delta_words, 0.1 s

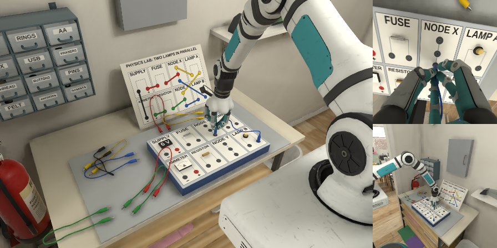R 129 703 856, -5 100 1, 97 6 -22, 2, tips 0 -8 147, 23 -8 146, 7 7 147, -6 7 147, -12 -4 148. Base. Camera 811, 1 63 77, 100 -1 0

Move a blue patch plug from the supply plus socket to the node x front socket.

R down 4 tipaway 0 close 2t500503499i500500500m496498498r502498499l507503496 B500500500
